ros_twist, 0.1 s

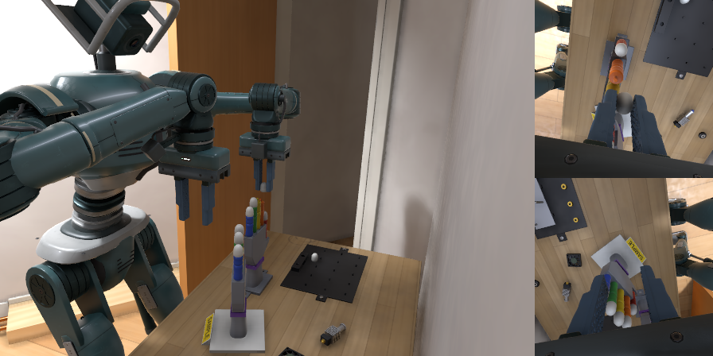R 360 -179 301, 0 0 -100, -100 -1 0, 35. L 362 119 259, 0 0 -100, 100 3 0, 17. Base. Camera 721 -747 596, -36 88 -32, 92 38 3

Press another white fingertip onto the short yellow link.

right_twist: {linear: {x: 0.000, y: 0.000, z: 0.000}, angular: {x: 0.00, y: 0.00, z: 0.00}}
right_gripper: {position: 0.035}
left_twist: {linear: {x: -0.023, y: -0.033, z: -0.016}, angular: {x: 0.00, y: 0.00, z: 0.00}}
left_gripper: {position: 0.000}
cmd_vel: {linear: {x: 0.000, y: 0.000}, angular: {z: 0.00}}
